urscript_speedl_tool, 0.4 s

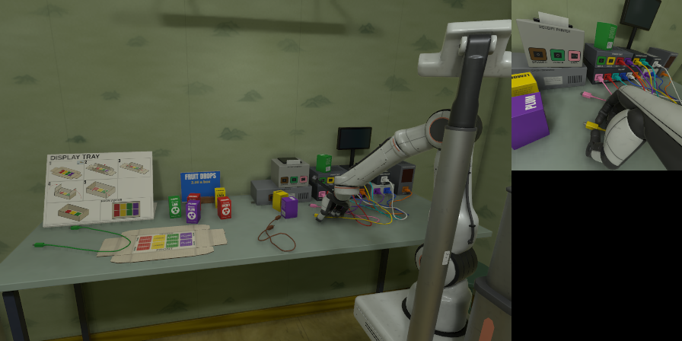R 292 573 1260, -35 91 24, 47 -5 88, 4, tips 25 48 154, 25 85 157, 9 62 105, -14 57 94, -30 55 85. Base. Camera 1391, 0 27 96, 100 -1 0

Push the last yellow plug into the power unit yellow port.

speedl(in_tool([0.000, 0.000, 0.000, 0.00, 0.00, 0.00]), a=5)
rq_move(254)
set_thumb([0.002, -0.004, -0.003])
set_index([0.001, -0.006, 0.000])
set_middle([0.000, 0.000, 0.000])
set_ring([0.000, 0.000, 0.000])
set_little([0.000, 0.000, 0.000])
set_base([0.000, 0.000, 0.000])
